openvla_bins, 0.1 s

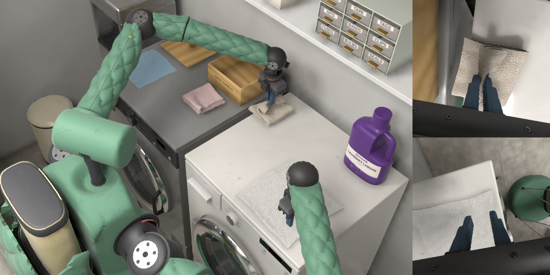R 270 249 1529, 2 68 74, -81 44 -38, 30. L 254 -146 1980, 2 68 73, 57 59 -57, 8. Base. Camera 2265, -2 -68 -73

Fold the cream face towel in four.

128 128 128 128 128 128 69 127 127 131 128 128 128 61 128 128 128
